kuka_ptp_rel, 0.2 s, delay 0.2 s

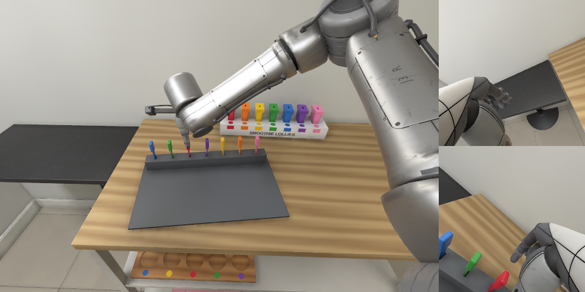R joints 107 46 -114 111 60 -61 112, 696 -97 934, 0 0 -100, 97 -22 0, 34, tips 13 16 134, 16 85 135, 7 47 80, -11 44 71. L joints 61 89 -31 129 82 -85 57, 561 354 1127, 0 0 -100, -100 0 0, 104, tips 9 10 133, 25 -112 135, 7 -113 135, -11 -113 131. Torso joints 640. Base. Head -18 39. Camera 137 -25 1349, 73 -24 -63, -31 -95 0

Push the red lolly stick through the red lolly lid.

R: PTP_REL {A1 -1.04, A2 -0.30, A3 -0.13, A4 -0.32, A5 -1.14, A6 0.13, A7 0.52}
R: GRIP(13.9)
R: SET_thumb({thumb_x 0.9, thumb_y 4.9, thumb_z 0.0})
R: SET_index({index_x 0.6, index_y -6.9, index_z 0.1})
